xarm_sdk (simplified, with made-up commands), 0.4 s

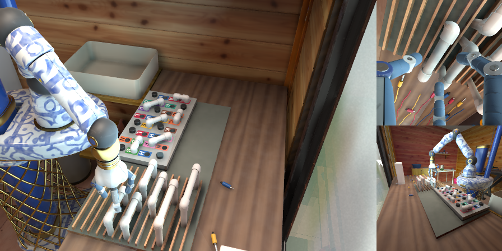R 333 -345 125, 0 0 -100, 96 -26 0, 61, tips 0 -38 147, 34 19 147, -33 19 147. Base. Camera 540 -948 920, 0 76 -65, 100 0 1
arm.set_servo_cartesian([333.0, -345.2, 124.7, -180.0, -0.1, 74.7])
arm.set_gripper_position(364)
arm.move_thumb(0.0, -38.4, 146.8)
arm.move_index(33.6, 19.2, 147.0)
arm.move_middle(-33.1, 19.1, 146.9)
base.move(0.0, 0.0, 0.0)

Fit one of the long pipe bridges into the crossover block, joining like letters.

arm.set_servo_cartesian([332.6, -344.8, 122.5, -180.1, 0.2, 74.6])
arm.set_gripper_position(343)
arm.move_thumb(0.0, -35.4, 146.8)
arm.move_index(30.6, 17.2, 147.0)
arm.move_middle(-30.1, 17.1, 146.9)
base.move(-0.1, -0.1, 0.0)
